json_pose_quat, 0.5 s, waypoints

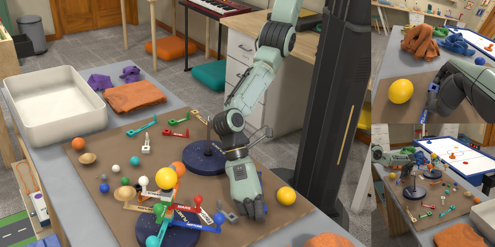R 365 541 772, -37 5 -93, 26 96 -5, 11, tips 23 34 127, 24 76 130, 8 53 87, -13 48 77. Base. Camera 691 1274 1543, -13 -84 -53, -99 16 0
{"arm": {"position": [0.365, 0.541, 0.772], "rotation": [0.193, -0.134, -0.972, -0.001], "gripper": 0.011, "thumb": [0.023, 0.034, 0.127], "index": [0.024, 0.076, 0.130], "middle": [0.008, 0.053, 0.087], "ring": [-0.013, 0.048, 0.077]}, "base": [0.000, 0.000, 0.000]}

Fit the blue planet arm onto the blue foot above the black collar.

{"arm": {"position": [0.365, 0.540, 0.796], "rotation": [0.193, -0.133, -0.972, -0.001], "gripper": 0.000, "thumb": [0.023, 0.036, 0.128], "index": [0.025, 0.071, 0.129], "middle": [0.008, 0.053, 0.079], "ring": [-0.013, 0.049, 0.071]}}
